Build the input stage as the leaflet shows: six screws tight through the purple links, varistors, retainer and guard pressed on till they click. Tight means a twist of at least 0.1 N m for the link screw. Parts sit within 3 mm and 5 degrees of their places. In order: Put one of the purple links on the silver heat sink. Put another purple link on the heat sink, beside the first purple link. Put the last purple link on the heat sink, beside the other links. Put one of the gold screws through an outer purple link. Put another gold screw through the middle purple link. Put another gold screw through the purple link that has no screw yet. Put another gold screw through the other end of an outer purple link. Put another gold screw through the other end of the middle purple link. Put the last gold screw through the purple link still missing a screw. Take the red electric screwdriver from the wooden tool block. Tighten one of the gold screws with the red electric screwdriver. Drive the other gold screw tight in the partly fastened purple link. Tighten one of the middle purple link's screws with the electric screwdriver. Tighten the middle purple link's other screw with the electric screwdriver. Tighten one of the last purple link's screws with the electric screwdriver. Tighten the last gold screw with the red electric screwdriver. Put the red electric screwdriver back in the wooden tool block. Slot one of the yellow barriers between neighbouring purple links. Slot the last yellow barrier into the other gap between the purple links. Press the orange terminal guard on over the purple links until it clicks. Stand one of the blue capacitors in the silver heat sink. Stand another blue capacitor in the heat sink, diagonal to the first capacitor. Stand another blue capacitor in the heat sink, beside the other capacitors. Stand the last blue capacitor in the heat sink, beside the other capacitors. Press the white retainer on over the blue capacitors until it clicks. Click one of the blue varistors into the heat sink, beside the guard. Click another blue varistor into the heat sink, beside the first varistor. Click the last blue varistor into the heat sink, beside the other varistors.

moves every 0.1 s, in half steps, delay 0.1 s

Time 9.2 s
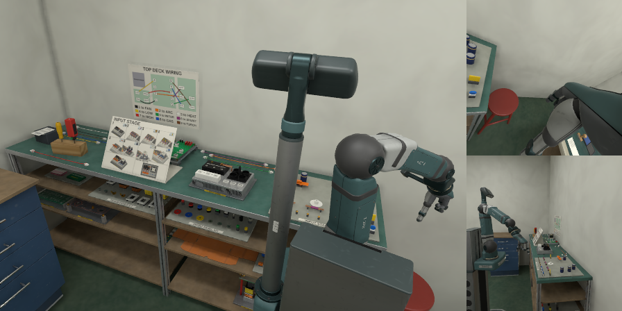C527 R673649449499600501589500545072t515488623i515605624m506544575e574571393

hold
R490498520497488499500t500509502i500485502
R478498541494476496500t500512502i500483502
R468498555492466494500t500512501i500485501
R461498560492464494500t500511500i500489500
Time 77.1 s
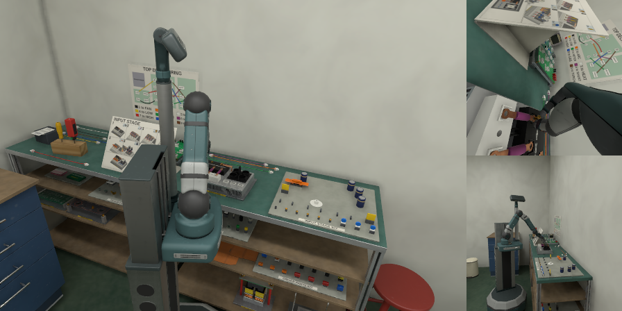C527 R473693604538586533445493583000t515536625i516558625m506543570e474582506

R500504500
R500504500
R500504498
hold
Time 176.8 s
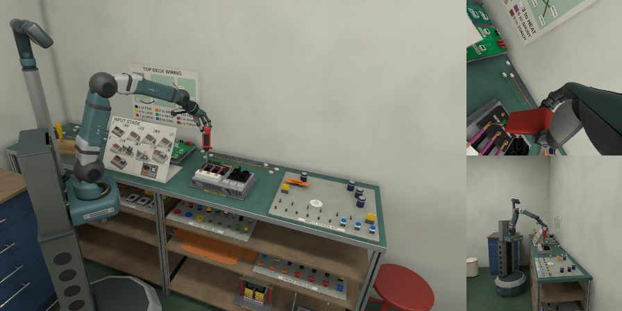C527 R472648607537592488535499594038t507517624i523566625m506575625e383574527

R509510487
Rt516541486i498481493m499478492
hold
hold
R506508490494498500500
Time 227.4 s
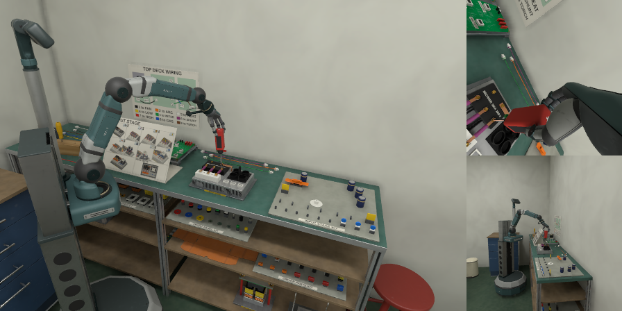C527 R490647601540589477530511595037t524518624i524569626m506572625e394579533

R496480499
R497480497
hold
hold
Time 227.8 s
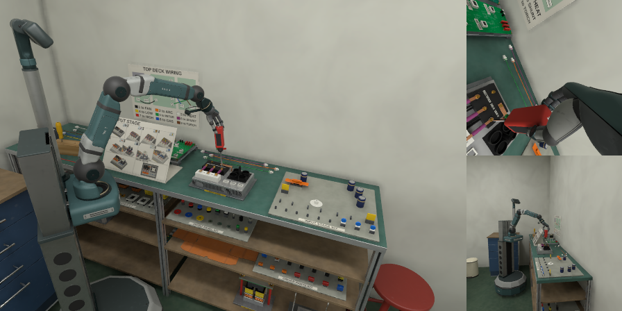C527 R489645602542588477529511595037t521519625i523569626m506572625e394578532

hold
hold
R500498497
hold
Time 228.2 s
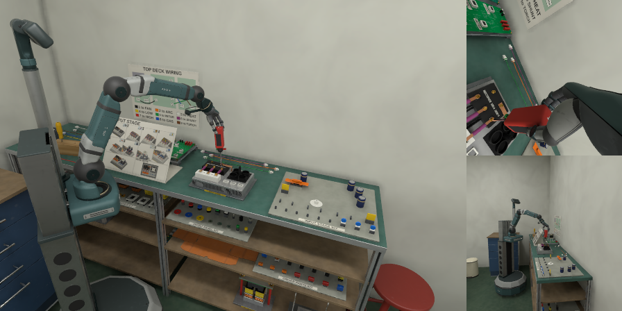C527 R489645602541588477529511595037t521519625i523569626m506572625e394578532

hold
hold
R500482482503508503500
R500470463506516505500t500539486i498477492
R502470440509524508500
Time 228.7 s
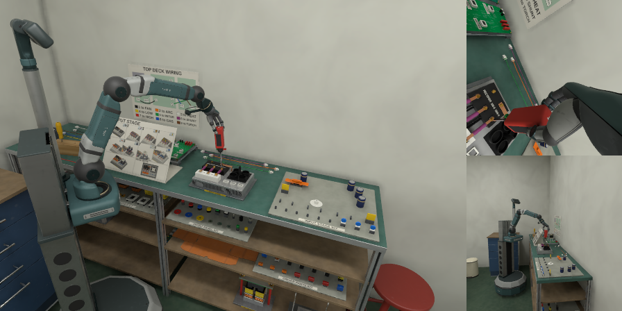C527 R490644599539589477532510594037t521519625i523569626m506572625e392577530

R501482426511530509500
R499490419512534511500
R496496422511532509500
R498510445508522507500
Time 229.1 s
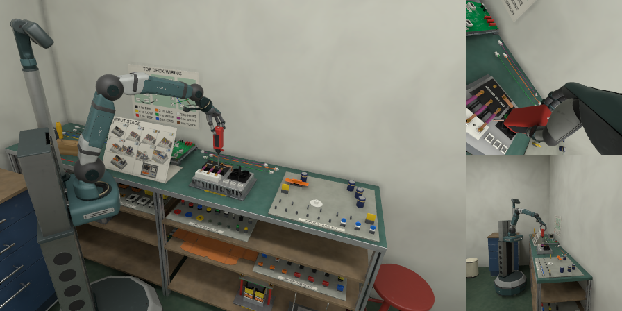C527 R489641585528593477551506586037t521518625i524569626m506572625e388574524

R501524469503512505500
R501520487
hold
R500498497500500500500t501540485
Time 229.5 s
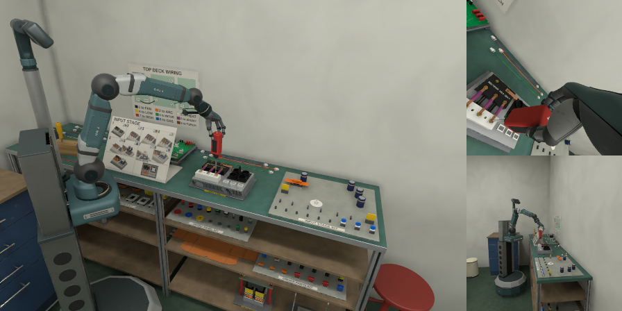C527 R488644580524594477557506582037t521518625i524569626m506572625e387574523

hold
hold
hold
hold
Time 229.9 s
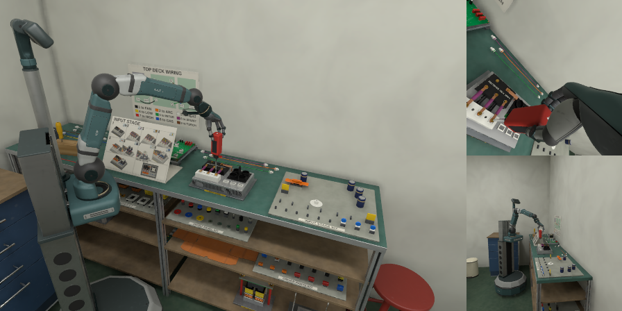C527 R489644579524594477557506582037t522519624i524569626m506572625e387574523

R499496502
hold
hold
hold
hold
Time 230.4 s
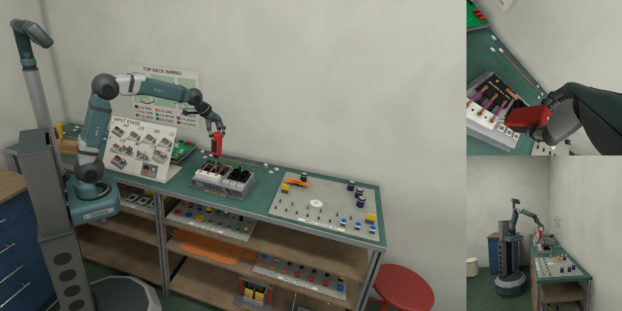C527 R488644580524594477557506582037t522519624i524569626m506572625e387574523

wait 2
R500502500
R500506497
R500510497
R498510499
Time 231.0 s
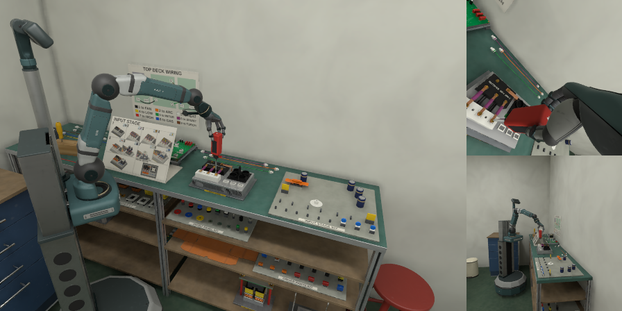C527 R488645579524594477557506582037t522519624i524569626m506572625e387574523

R500510500
R500512500
R500514500
Rt501540485
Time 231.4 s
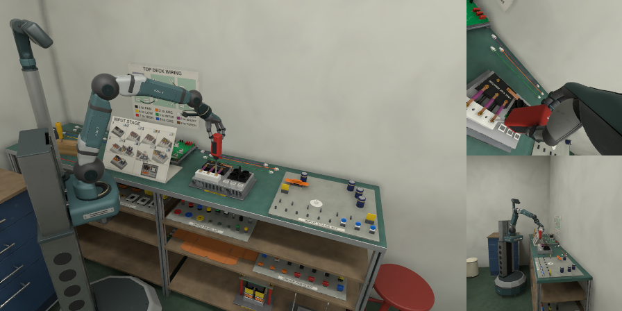C527 R488646579524594477557505582037t522518624i524569626m506571625e388574523

hold
hold
hold
hold
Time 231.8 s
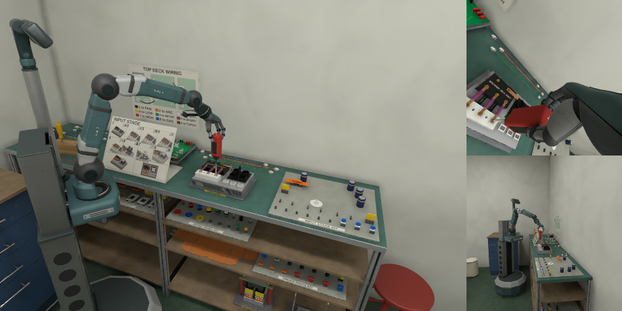C527 R488646580524594477557505582037t522518624i524569626m506571625e388574523

hold
R501512498
hold
R501512498t503540486
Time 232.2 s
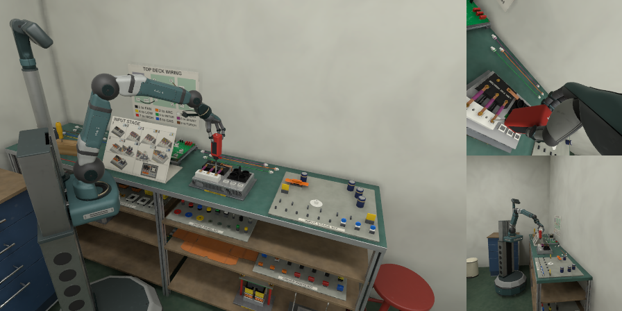C527 R488646579524594477557505582037t522518624i524569626m506571625e388574523

hold
hold
hold
R500514500
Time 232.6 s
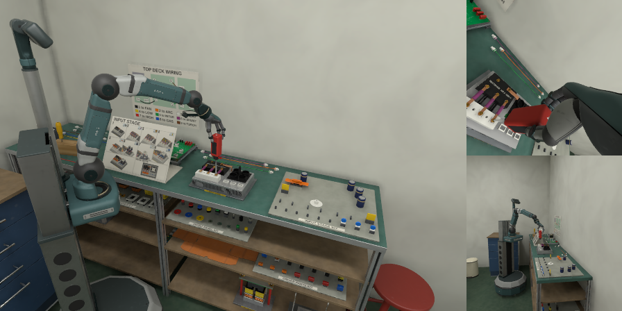C527 R488646579524594477557505582037t523518624i524569626m506571624e388574523

hold
hold
hold
R501512498
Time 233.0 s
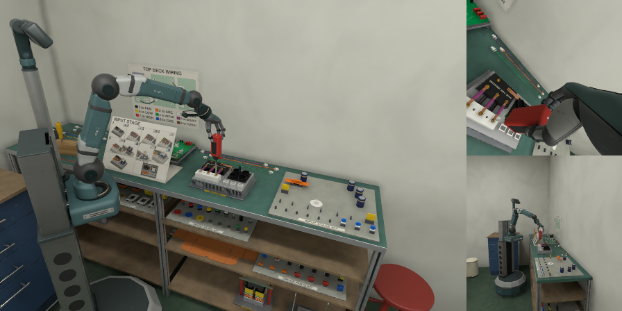C527 R488647579524594477557505582036t523518624i524569626m506571624e388574523

hold
hold
hold
R500512500
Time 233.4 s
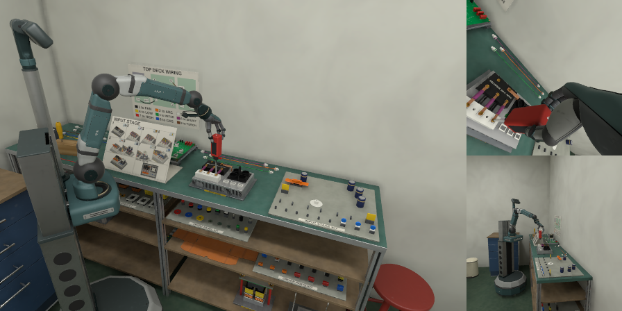C527 R488647579524594477557505582036t524518624i524569626m506571624e388574523

hold
hold
R501512498
hold
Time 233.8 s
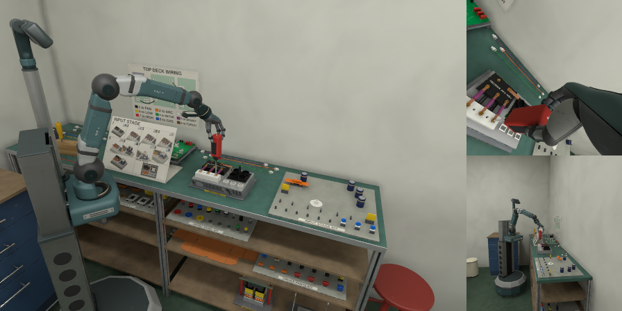C527 R488647579524594477557505582036t524518624i524569626m506571624e388574523

R501512498
hold
hold
R500512500t500540485m500484494
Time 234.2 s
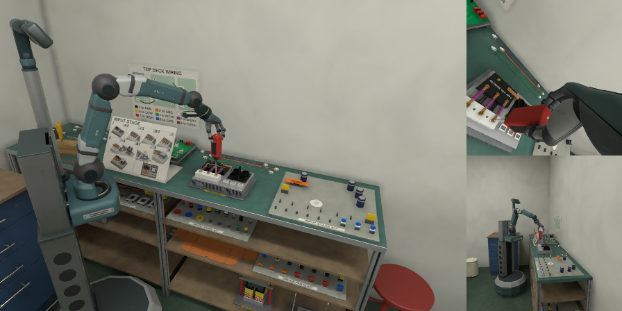C527 R488647579524594477557505582036t524518624i524569626m506571624e388574523

hold
R500512500
hold
hold
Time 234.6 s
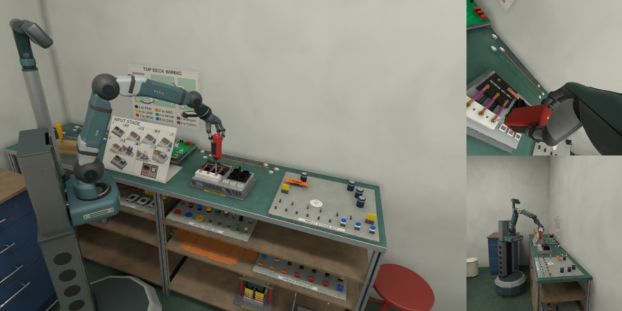C527 R488647579524594477557505582036t524518624i524569626m506571624e388574523

R501512498
hold
hold
hold
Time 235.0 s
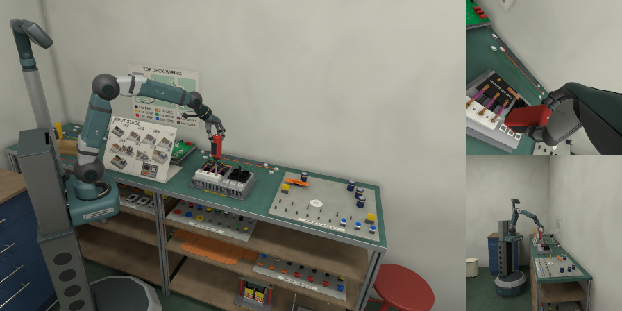C527 R488648579524594477557505582037t522518624i524569626m507571625e388574523

R501512498
R501514498
hold
hold
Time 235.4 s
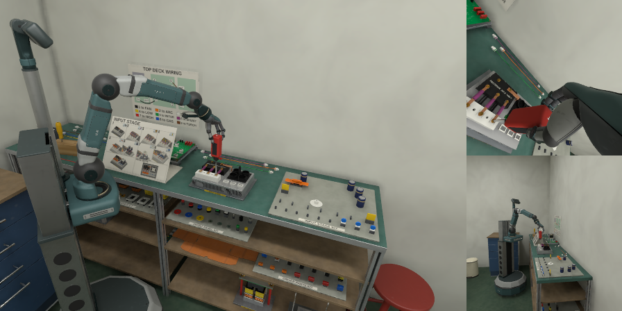C527 R488648580525594477557505582037t519517624i524568625m507572625e388574523

Rt508541485i497480493
hold
Rt514542485i497481494m498481494
hold
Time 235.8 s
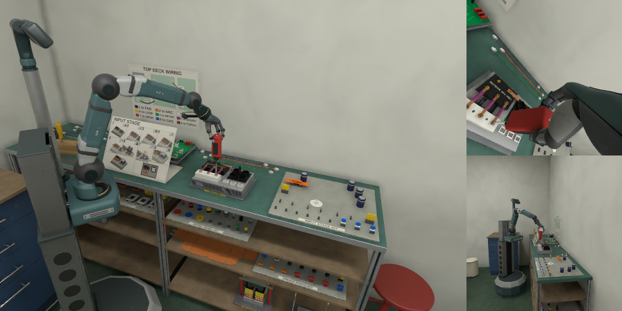C527 R488648581525594478556504583038t514517624i524567625m508573624e388574523

R508512485t515543484
hold
Rt516543484
hold
Rt517543484i497480494m498481494
hold
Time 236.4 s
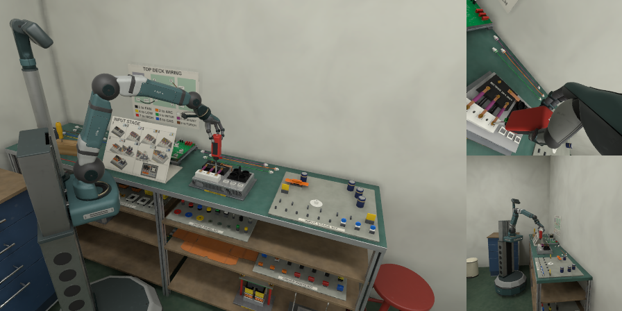C527 R488648581526594478556505583038t515517624i524567625m507573624e388574523

R506512487499502502500
R504508490497498500500
R500504494496494499500
R500500497493492499500
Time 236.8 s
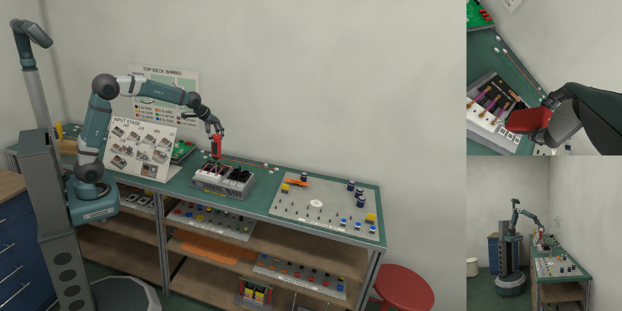C527 R487648582527593477552506585038t517516624i523568625m506572624e387574523

R500496497494492498500
R498492499494492498500
R497490500495492496500
R496488502495490496500
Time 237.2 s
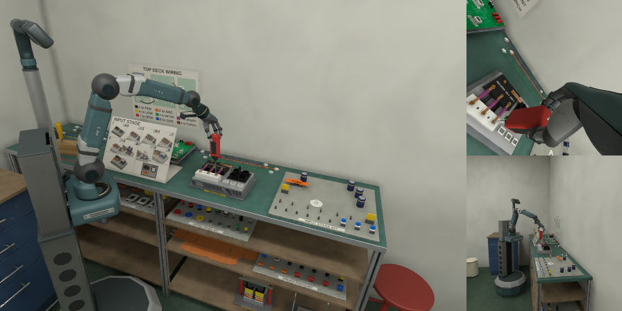C527 R485648584531592475545509589038t522517624i523568626m506571625e387574524

R496486502495490496500t511542484i498479493m499484494
R496484502495492496500
R496482502495492496500
R495482503497492495500
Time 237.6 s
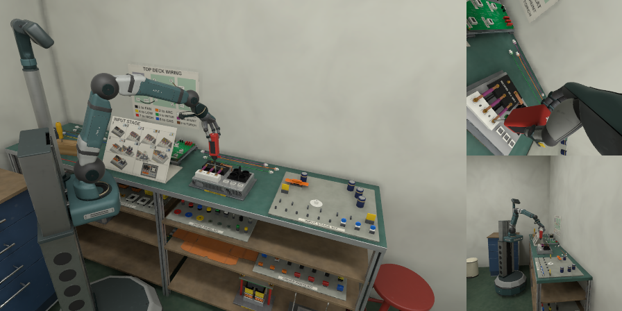C527 R484648585536590473537513592037t525517624i524568626m506571625e386574524

R496482502498494496500t495541486m500484494
hold
hold
hold
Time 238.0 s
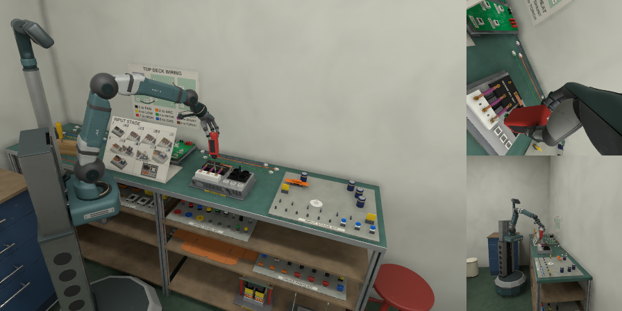C527 R483645586538588473534513593037t522518624i523569626m506571625e385574524

R501498496
R493488505
R477466514500496500500
R452450530500492500500
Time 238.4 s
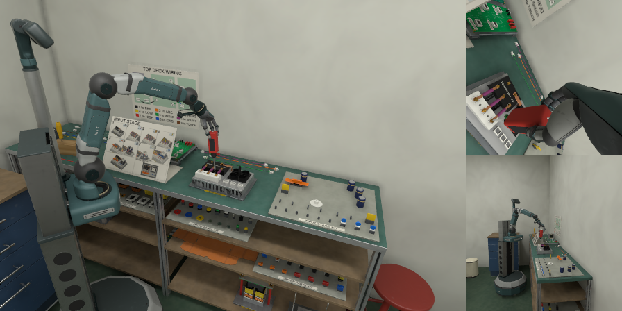C527 R482643587538589474534513593037t522518624i523569626m506571625e384573523

R428450543502486501500
R410454551502484501500
R404454551502482501500
R401452549500482503500
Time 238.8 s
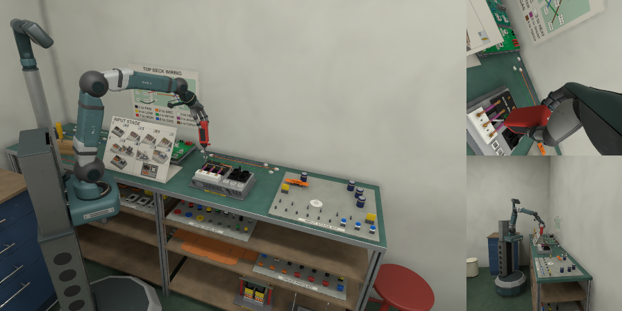C527 R465633596540589479523512596037t522518624i523569626m506571625e376571520

R399452545500480503500t500540486m499483493
R395452541502480501500
R393452537502480501500
R392452532502482504500
